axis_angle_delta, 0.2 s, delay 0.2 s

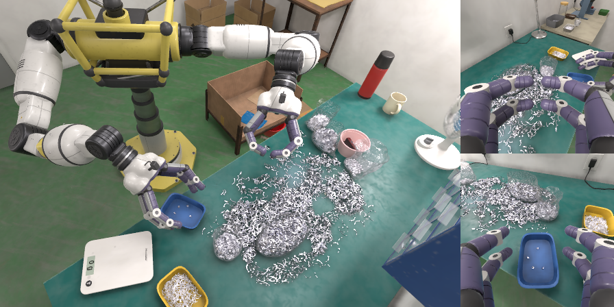R 821 294 86, 38 72 -58, 88 -47 0, 135, tips 29 -80 235, 29 80 235, -29 80 235, -29 -80 235. L 733 579 242, 78 -24 -57, -30 -95 -1, 15, tips 29 20 210, 29 -20 211, -29 -21 211, -29 20 211. Camera 1264 374 953, -61 9 -79, 6 100 6

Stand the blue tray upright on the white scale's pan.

right position: 0.1 0.0 -3.3; rotation: 0.96 -0.29 0.02 0.2; gripper: 13.5; thumb: 0.0 0.0 0.0; index: 0.0 0.0 0.0; middle: 0.0 0.0 0.0; ring: 0.0 0.0 0.0
left position: 0.0 0.0 0.0; gripper: 1.5; thumb: 0.0 -0.1 0.0; index: 0.0 0.1 0.0; middle: 0.0 -0.1 0.0; ring: 0.0 0.1 0.0
